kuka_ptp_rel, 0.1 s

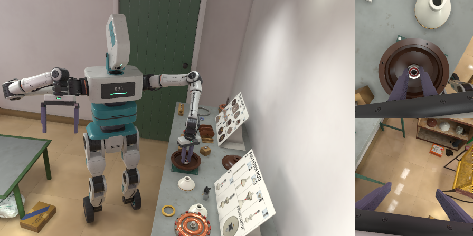R joints 114 71 -78 120 -88 106 -113, 424 -348 321, 39 -12 -91, -34 -94 -3, 128. L joints -63 139 34 90 115 -54 31, 497 321 38, 0 0 -100, -1 -100 0, 30. Torso joints 397. Base. Camera 1568 -384 1024, -76 43 -48, 44 89 11

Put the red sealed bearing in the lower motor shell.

L: GRIP(45.0)
